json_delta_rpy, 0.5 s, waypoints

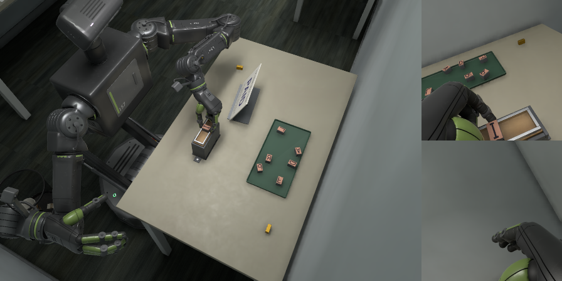R 390 -414 367, 52 82 -24, 85 -49 17, 96, tips 15 -12 123, 21 106 124, 4 106 125, -13 107 122, -28 104 102. L 378 45 110, 1 -38 -93, -100 0 0, 12, tips 15 -29 124, 15 -67 125, 6 -45 62, -10 -43 56, -22 -42 51. Base. Camera 715 -511 1079, -26 45 -85, 89 46 -3

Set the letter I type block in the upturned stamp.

{"right": {"position": {"x": 0.2, "y": -0.1, "z": 0.1}, "rotation": {"roll": -0.1, "pitch": 0.0, "yaw": 0.0}}, "left": {"position": {"x": 1.2, "y": 0.3, "z": 10.9}, "rotation": {"roll": 0.0, "pitch": 0.1, "yaw": 0.0}, "grip": 0.29, "thumb": {"thumb_x": -0.2, "thumb_y": 14.8, "thumb_z": 0.1}, "index": {"index_x": 0.0, "index_y": -12.9, "index_z": 0.1}, "middle": {"middle_x": 0.0, "middle_y": 1.0, "middle_z": 5.0}, "ring": {"ring_x": 0.0, "ring_y": 2.0, "ring_z": 4.0}, "little": {"little_x": 1.0, "little_y": 2.0, "little_z": 2.0}}, "base": {"forward": 0.0, "left": 0.1, "turn_left": 0.0}}
